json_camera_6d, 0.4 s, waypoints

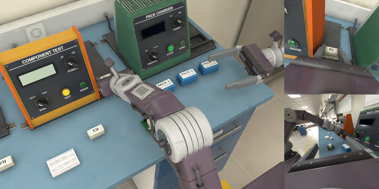R 241 -71 877, -96 26 -12, -28 -77 57, 110. L -129 -61 1003, -42 -19 89, 86 -39 32, 49. Camera 793, 0 -62 -78
{"right": {"position": [0.241, -0.071, 0.877], "rotation": [-0.055, -0.576, -0.816, -0.283, -0.774, 0.566], "gripper": 0.110}, "left": {"position": [-0.129, -0.061, 1.003], "rotation": [-0.290, -0.898, -0.330, 0.862, -0.395, 0.318], "gripper": 0.049}}

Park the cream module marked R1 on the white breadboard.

{"right": {"position": [0.241, -0.071, 0.877], "rotation": [-0.055, -0.575, -0.816, -0.283, -0.775, 0.565], "gripper": 0.110}, "left": {"position": [-0.111, -0.056, 0.963], "rotation": [-0.292, -0.899, -0.327, 0.862, -0.396, 0.317], "gripper": 0.039}}
